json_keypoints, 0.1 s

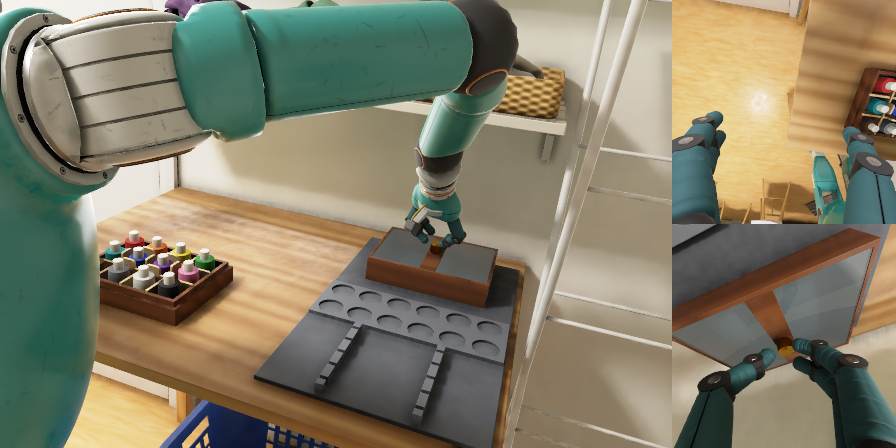R 647 -446 101, 55 -4 -83, 34 92 18, 18, tips 0 -18 145, 12 17 146, -12 17 146. L 442 327 209, 0 0 -100, 0 -100 0, 126, tips 0 75 145, 12 -74 147, -12 -74 147. Base. Camera -318 -494 498, 90 22 -38, 27 -96 8
{"right": {"points": [580.8, -441.4, 200.7, 640.6, -464.0, 97.4, 653.5, -428.8, 104.1], "thumb": [0.0, -18.2, 145.4], "index": [11.5, 17.0, 146.2], "middle": [-11.5, 17.0, 146.2]}, "left": {"points": [441.3, 326.6, 329.4, 441.6, 254.1, 209.1, 441.5, 400.2, 209.7], "thumb": [0.0, 75.1, 145.4], "index": [11.5, -74.1, 146.5], "middle": [-11.5, -74.1, 146.5]}, "base": [0.0, 0.0, 0.000]}

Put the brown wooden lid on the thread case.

{"right": {"points": [597.0, -443.1, 198.5, 657.0, -465.9, 95.4, 669.8, -431.0, 102.1], "thumb": [0.0, -18.3, 145.4], "index": [11.5, 16.4, 146.1], "middle": [-11.5, 17.1, 146.2]}, "left": {"points": [441.2, 326.6, 329.6, 441.5, 254.0, 209.3, 441.4, 400.1, 209.8]}}
